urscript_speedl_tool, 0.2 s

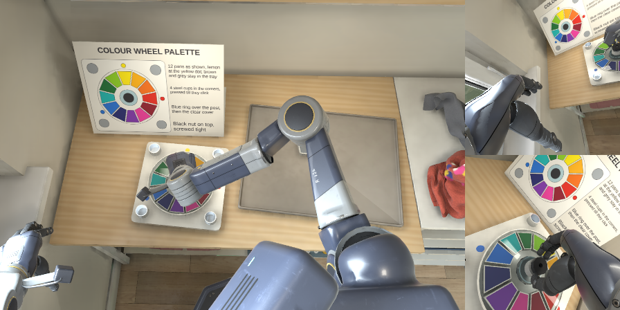R -155 1018 393, 0 100 0, -30 0 95, 38, tips 15 20 124, 24 73 125, 6 73 125, -10 41 65, -22 39 60. L -378 795 130, 0 100 0, 33 0 -94, 96, tips 15 12 123, 21 -106 124, 4 -106 125, -13 -107 122, -28 -104 102. Base. Camera 1847, 0 91 41, 100 0 0

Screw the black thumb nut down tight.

speedl(in_tool([-0.004, -0.004, 0.001, 0.04, -0.02, -1.89]), a=5) # right
rq_move(154) # right
set_thumb([0.000, 0.000, 0.000]) # right
set_index([0.000, 0.000, 0.000]) # right
set_middle([0.000, 0.000, 0.000]) # right
set_ring([0.000, 0.000, 0.000]) # right
set_little([0.000, 0.000, 0.000]) # right
speedl(in_tool([0.000, 0.000, 0.000, 0.00, 0.00, 0.00]), a=5) # left
rq_move(0) # left
set_thumb([0.000, 0.000, 0.000]) # left
set_index([0.000, 0.000, 0.000]) # left
set_middle([0.000, 0.000, 0.000]) # left
set_ring([0.000, 0.000, 0.000]) # left
set_little([0.000, 0.000, 0.000]) # left
set_base([0.000, 0.000, 0.00])
